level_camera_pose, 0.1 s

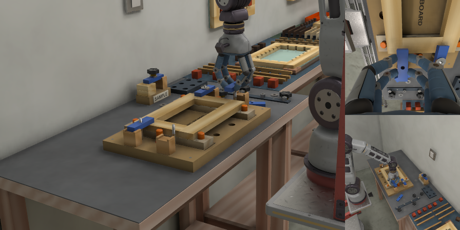R 159 451 1499, 1 100 0, -83 1 56, 18, tips 19 -16 146, 18 18 146, -18 18 146, -18 -17 146. Base. Camera 531, -2 34 94, 100 5 0
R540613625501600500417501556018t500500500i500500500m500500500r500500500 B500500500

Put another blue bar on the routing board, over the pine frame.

R540614625501600500417501556004t500515493i500476490m500477490r500522490
